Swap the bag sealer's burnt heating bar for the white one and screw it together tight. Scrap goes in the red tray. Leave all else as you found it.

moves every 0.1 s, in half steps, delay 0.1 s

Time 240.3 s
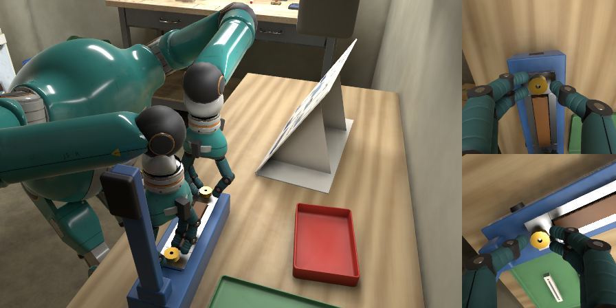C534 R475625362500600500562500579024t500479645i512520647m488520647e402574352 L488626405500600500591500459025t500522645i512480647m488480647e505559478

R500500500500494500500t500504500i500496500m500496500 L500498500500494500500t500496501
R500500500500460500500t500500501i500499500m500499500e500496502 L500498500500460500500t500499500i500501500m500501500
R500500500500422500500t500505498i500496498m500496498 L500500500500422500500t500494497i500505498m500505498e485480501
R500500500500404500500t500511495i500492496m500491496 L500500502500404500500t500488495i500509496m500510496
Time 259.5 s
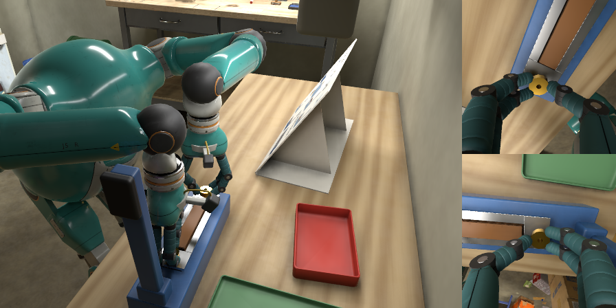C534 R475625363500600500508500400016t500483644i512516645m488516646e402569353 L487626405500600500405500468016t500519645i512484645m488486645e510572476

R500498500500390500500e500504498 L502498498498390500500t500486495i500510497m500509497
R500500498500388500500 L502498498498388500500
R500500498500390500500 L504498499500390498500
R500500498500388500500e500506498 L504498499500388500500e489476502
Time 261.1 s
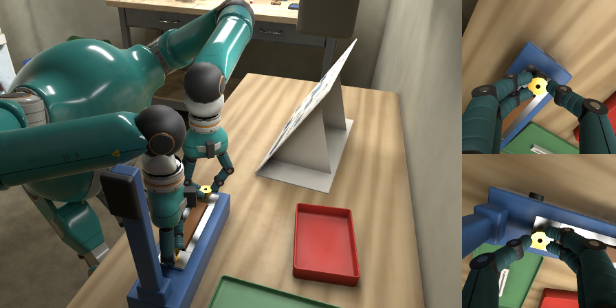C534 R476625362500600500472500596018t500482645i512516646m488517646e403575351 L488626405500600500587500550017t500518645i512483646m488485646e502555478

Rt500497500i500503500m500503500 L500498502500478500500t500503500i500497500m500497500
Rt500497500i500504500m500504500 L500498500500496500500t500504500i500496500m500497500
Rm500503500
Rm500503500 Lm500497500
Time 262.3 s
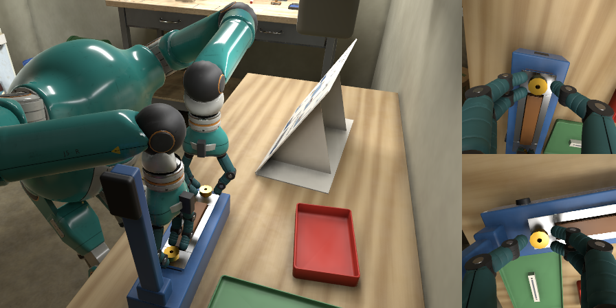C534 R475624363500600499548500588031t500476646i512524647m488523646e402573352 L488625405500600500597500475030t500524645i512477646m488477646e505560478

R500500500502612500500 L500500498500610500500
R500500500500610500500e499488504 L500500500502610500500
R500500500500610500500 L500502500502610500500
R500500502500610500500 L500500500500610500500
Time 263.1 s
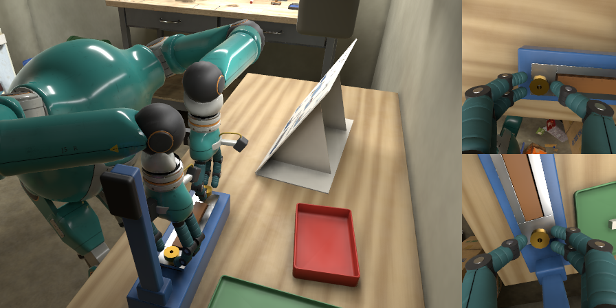C534 R475625363500600500576500435031t500476646i512524647m488523646e402569353 L488625405500600500454500411030t500524645i512477646m488476646e510569477

R502500500500610500500 L500500500502610500500
R502500500500610500500e501488504 L500500500502610500500
R500500500500612500500 L498502500500612500500
R500500500500610500500 L500500502500612500500
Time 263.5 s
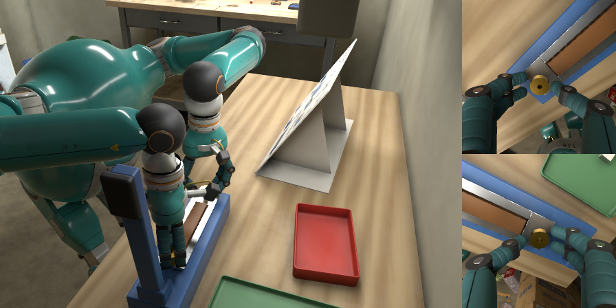C534 R476624363500600500502500400031t500476646i512524647m488523646e402568354 L488625405500600500403500474030t500524645i512477646m488476646e511573476

R500500500500610500500t500505499i500496500m500496500e501490504 L500500502502610500500t500497500i500504500m500504500
R502500500500610500500t500506500i500495500 L500502500502610500500t500496500i500505500m500505500
R502500500500602500500t500506500i500495500m500496500 L502502500500602502500
R500502498500564500500t500505500i500495500m500496500 L502500500500562502500t500496500i500505500m500505500
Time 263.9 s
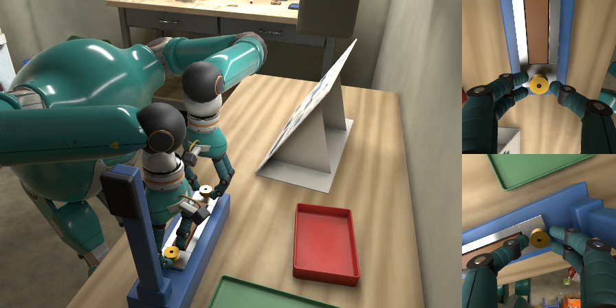C534 R476625363500600500428500431023t500480646i512520647m488520646e402566354 L487625405500600500416500554025t500522645i512480646m488480646e512577476

R500502498500514500500t500500499i500495500m500496500 L502500500500512500500t500501500i500501500m500502500
R498500500500456500500t500504498i500498499m500499499e500498500 L498500500500458500500t500497499i500502499m500502499e494486501
R498500500500412500500t500510496i500494498m500495498 L498500500500414500500t500491497i500506498m500506498
R500500500500394500500t500517494i500490496m500491497 L500498500500392500500t500485494i500511496m500510496
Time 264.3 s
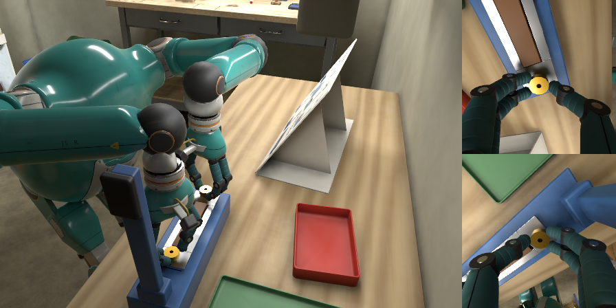C534 R476625363500600500432500427020t500480645i512518647m488517646e402566354 L487626405500600500413500550021t500521645i512482646m488483646e511575476

R500500500500390500500t500517494i500488496m500490497e501510496 L500500498500390498500t500485494
R498500500500390500500i500489496 L502500498500390498500t500485495i500511497m500509497
R498500498500390500500m500490497e496506497 L502498498498388500500
R498500498500388500500i500489496 L502498498498388500500
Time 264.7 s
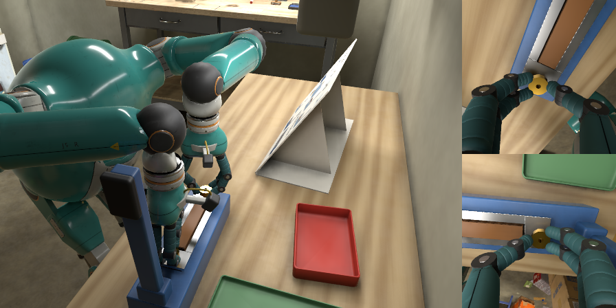C534 R475625363500600500508500400016t500483645i512516646m488516646e402568354 L487626405500600500405500469016t500518645i512485646m488486645e510572476

R498500498500388500500 L502500498500390500500i500510496
R498500498500390500500e500506498 L504500499500388500500t500485494
R500500498500390500500 L504500499500388498500e491476504
R500500498500390500500 L504500501500390498500
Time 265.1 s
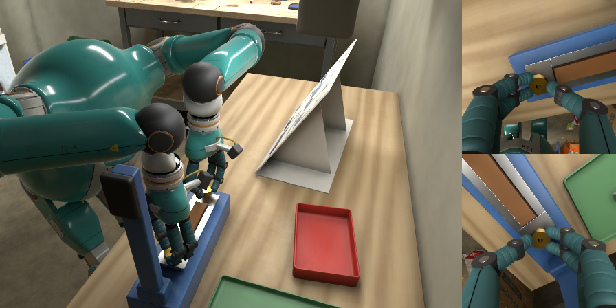C534 R475625363500600500579500439016t500483645i512516646m488516646e402570353 L487625405499600500460500408016t500518645i512485646m488485645e509569477

R500500498500390500500 L504500501500390498500
R500500498500390500500e500506498 L504500501500390500500
R502500498500390500500 L504498501498390500500
R502500498500388500500 L504498503498388498500
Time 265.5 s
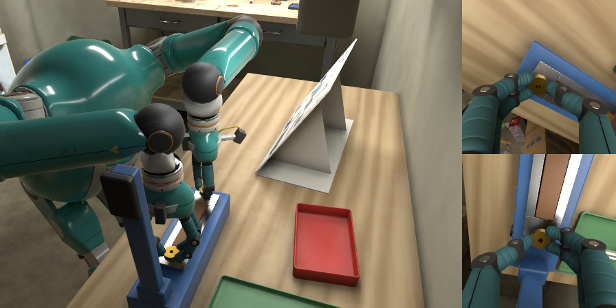C534 R475624363500600500598500518016t500483645i512516646m488516646e402572352 L487625405500600500541500409016t500518645i512484646m488485646e508565477

R502500500500388500500e498506498 L504500503500388500500
R502502500500388500500 L504500503500390500500
R502500500500390500500 L502498502500390500500e485472505
R502500502500390500500 L502498502500388500500
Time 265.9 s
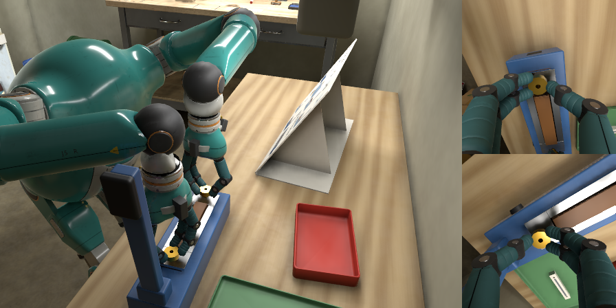C534 R475624362500600500561500579016t500483645i512516646m488516646e402573352 L488625405500600500591500459016t500518645i512484646m488485646e506562478

R502500502500388500500e502506498 L501498504500388500500
R502502502500388500500 L499498504500390500500
R502502502500396500500t500511496i500492497m500492497e502500500 L499500504500398500500t500490496i500509497m500507498
R500500502500438500500t500504499i500497499m500497499 L498498502500438500500t500497499i500503499m500503499
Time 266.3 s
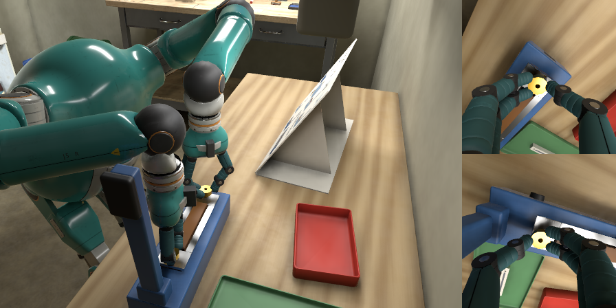C534 R476624362500600500472500596016t500483645i512516646m488516646e403575351 L488625405500600500587500550016t500517645i512484646m488485646e502555478

R500500502500486500500t500499500i500501500m500501500 L498498502500486500500t500501500i500499500m500499500
R500502502500542502500t500498500i500502500m500502500 L500500502500542500500t500502500i500498500m500498500
R498502502500586502500t500497500i500503500m500504500 L500500500502588500500t500503500i500497500m500497500
R498500502500606500500t500497500i500505500m500505500 L500500500502608500500t500504500i500496500m500496500
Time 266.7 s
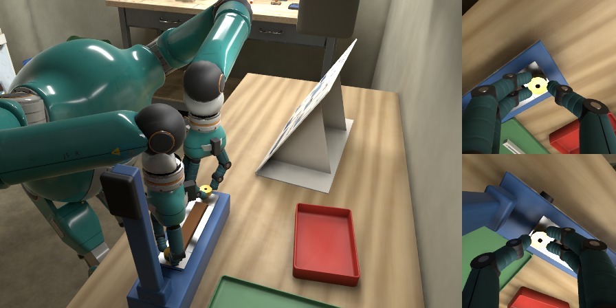C534 R476625362500600500477500597020t500480646i512518646m488518646e403575352 L488625405500600500589500546020t500520645i512482646m488483646e503557478

R498500500500610500500t500496499i500505500e495488503 L500500500500610500500
R500500500500612500500t500496499 L500500500500610500500i500497500m500497500
R500498500500612500500t500497500m500502501 L500500500500612500500t500501500i500498500m500497500
R500498500500612500500 L500502500500612500500t500501500i500498500e509514498
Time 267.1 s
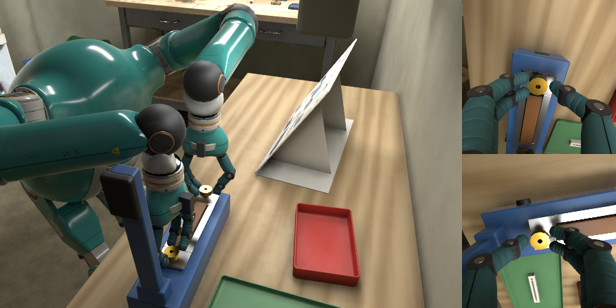C534 R475625363500600500556500583029t500476645i512523646m488522646e402573352 L488625405500600500594500465027t500523645i512478646m488479646e506562478

R500500500500612500500 L500502500502612500500t500501500
R500500502500610500500 L500500500500610500500
R500500502500612500500e497490504 L500500498500610500500m500499500
R500500500500612500500 L500500500500610500500
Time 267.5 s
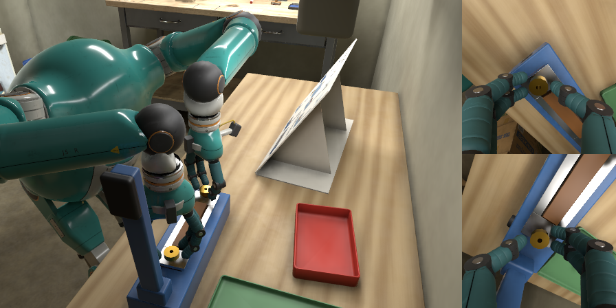C534 R475625363500600500599500513031t500475646i512523646m488523647e402571352 L488625405500600500536500407030t500524645i512477647m488477646e508566478

R500500500500610500500 L498500500502610500500
R500500500500610500500e499488504 L498500500502610500500
R500500500500610500500 L500502500500612500500
R502498502500610500500 L500500502500612500500
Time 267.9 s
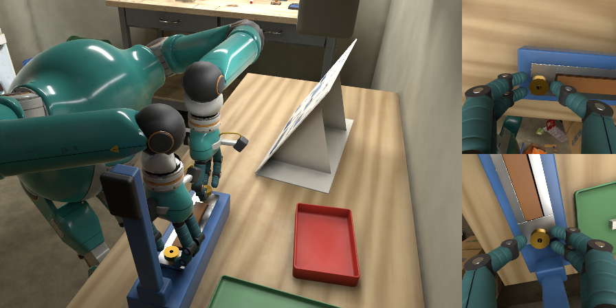C534 R475625363500600500576500435031t500475646i512523646m488523647e402569353 L488625405500600500455500411030t500524645i512477647m488477646e510570477

R502500502500612500500 L500500502502610500500
R502500500500612500500e501488504 L498500500500610500500
R500500498500610500500 L500502500500610502500
R500498500500610500500 L500500500502610500500
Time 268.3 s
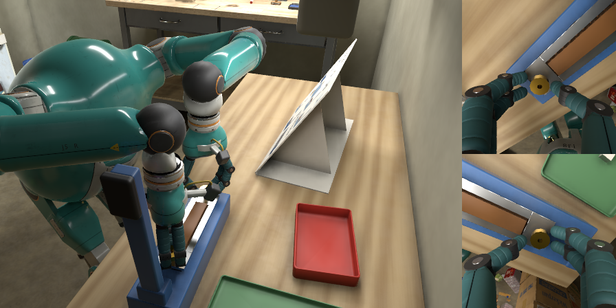C534 R476625363500600500502500400031t500475646i512523646m488523647e402568354 L487625405500600500403500474030t500524645i512477647m488477646e511574476

R500500500500612500500t500504500i500496500m500495500e501490504 L500502500502612500500t500496500i500504500m500503500e500508498
R500500500500610500500t500505500m500494500 L500500500500612500500t500495500i500505500m500504500
R502500500500602500500t500505500i500496500 L502498502500602500500
R502502500500564500500t500505500i500495500m500495500 L502500502500564500500t500501500i500505500m500504500
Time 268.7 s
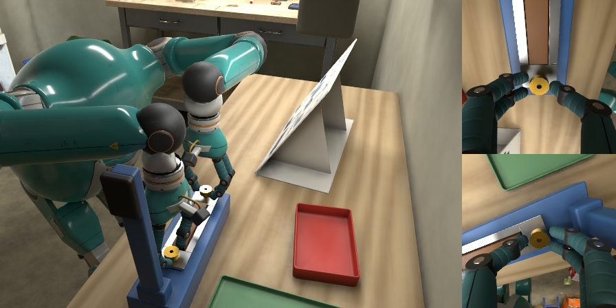C534 R476624363500600500428500431024t500479646i512520646m488519647e402566354 L487625405500600500416500554025t500521646i512480647m488479646e512576476

Rt500505500 Lt500501500i500504500m500504500
Rt500502499i500499500m500498499 Lm500504500
R500500498500500500500t500505498i500497499m500494498 Lt500496499i500502499m500501500
Rt500509496i500494498m500491497 Lt500490497i500506498m500504499
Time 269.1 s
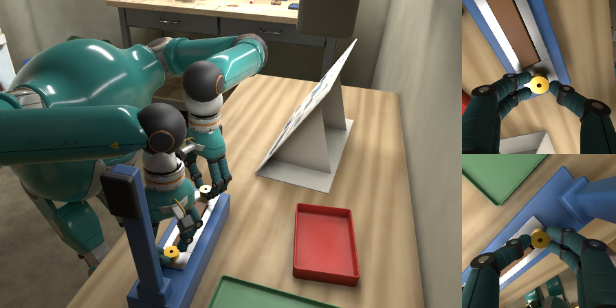C534 R476625363500600500416500446019t500481645i512518647m488517647e402566354 L488625405500600500427500569021t500521645i512483647m488483646e512576476

R500500500500492500500t500511495i500493497m500491496 L498500500502492500500t500488496i500508497m500506498
R500498500500454500500t500511495i500493497m500490496 L498500500500454500500t500492497i500507497m500503498
R498498500500412500500t500511496e500500500 L500500498498412500500t500491497i500509497m500504498
R498498500500392500500t500512496i500492498m500490497 L500500498498392500500t500490497i500510497m500505498
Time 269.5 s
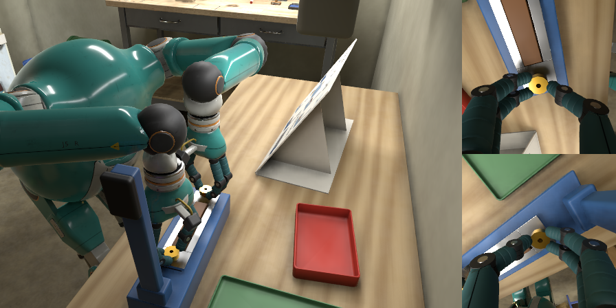C534 R476625363500600500431500427017t500482645i512516646m488516646e402567354 L487625405500600500413500549018t500519645i512483646m488485645e512576476

R500498500500390500500m500489497 L500498498500390500500t500489496i500510497
R500498500500390500500t500514494i500491497m500488496 L501498496500390500500t500487495i500511496m500506498
R498498500500390500500t500515494i500490496e498506498 L501500496498390500500t500485495i500512496m500507498e494480501
R498500500500388500500t500516494m500487495 L503498496498388500500t500485494i500513496m500508498
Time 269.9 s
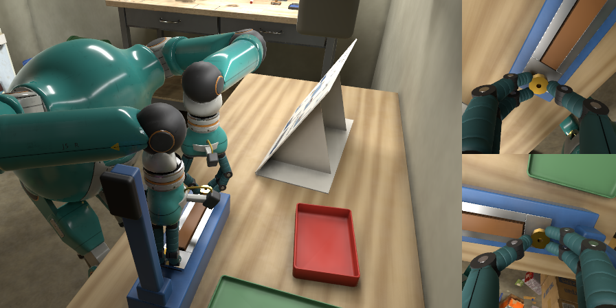C534 R475625363500600500518500402016t500483645i512516646m488516647e402569353 L487625405500600500409500459017t500518645i512483646m488486645e511572476

R500500500500390500500 L505498497498388498500
R500500498500390500500t500515494e500504498 L505500497500388498500t500485494i500513495
R500500498502390500500 L504500499500390500500
R500500498502388500500t500514495i500491497m500488496 L506500499498390500500
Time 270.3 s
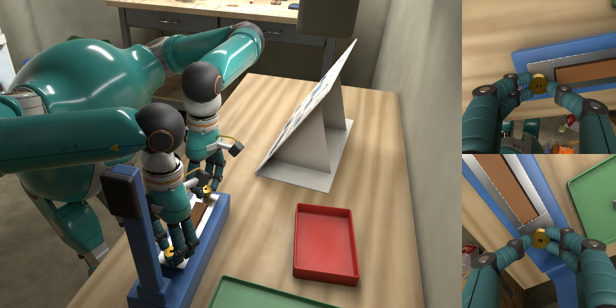C534 R475625363500600500579500439016t500483645i512516646m488516647e402570353 L487625405500600500459500409016t500518645i512483647m488486646e510570477

R500500498500388500500t500515494i500490496m500487495e500506498 L506500499498388498500
R500500500500390500500 L506498499500388498500e489476504
R500500500500390500500 L506500501500390500500
R500500500500388500500t500513495i500492497m500489496 L506500501498388500500
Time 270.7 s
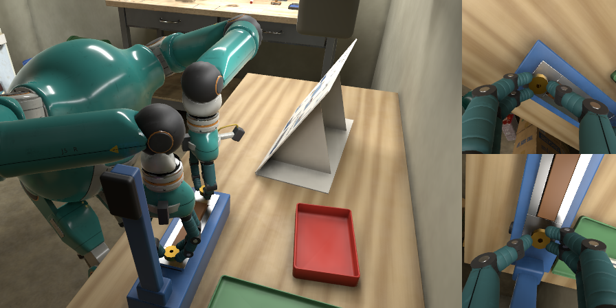C534 R475625363500600500598500518016t500483645i512516646m488516647e402571352 L487625405500600500540500409016t500518645i512483646m488486646e508566477

R502500500500388500500t500514494i500490497m500488496e500506498 L505500503498388500500
R502500500500390500500t500515493m500487495 L505498503500388498500
R502500500500390500500i500490496 L505500503502388500500
R500500500500390500500t500515494e502504498 L503500505500390500500e485474503
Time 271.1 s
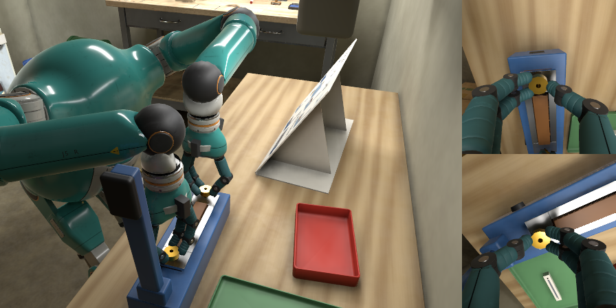C534 R475625362500600500543500590016t500483645i512516646m488516647e402574352 L488625405500600500598500480016t500518645i512483647m488486646e505561478

R502500500500388500500 L501500504500390498500
R500500502500388500500 L501500504500390498500
R500500502500398500500e502506498 L499498504500396500500
R500496502500436500500 L499496504500436500500
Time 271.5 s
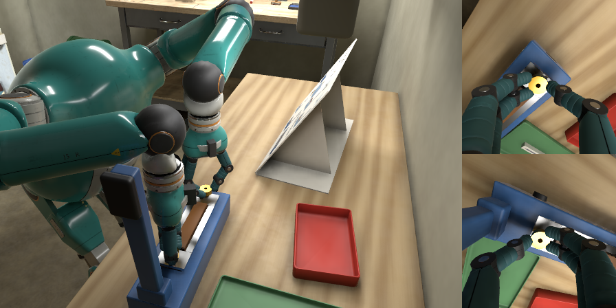C534 R476625362500600500464500593016t500483645i512516646m488516647e403575351 L488625405500600500582500558016t500518645i512483647m488486646e502555478

R500492502 L499492504500478500500
hold
R500496502500500500500
Rt500510496i500494498m500491497
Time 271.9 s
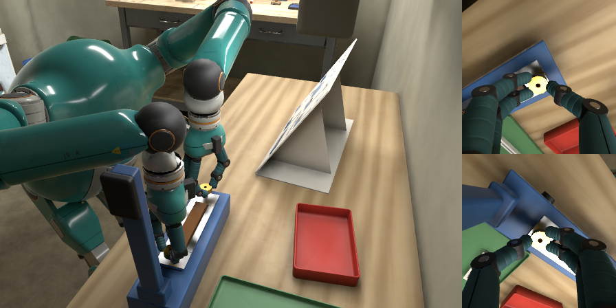C534 R476624362500600500455500589016t500483645i512516646m488516647e403575351 L488624405500600500575500566016t500518645i512483647m488486646e501554479

Rt500512495i500493497m500489496
R500496500t500510496i500494498m500491497 L500496502
R500488500t500511496 L500488502
R502478502500502500500 L499478504
R513468507500510500500 L501468513
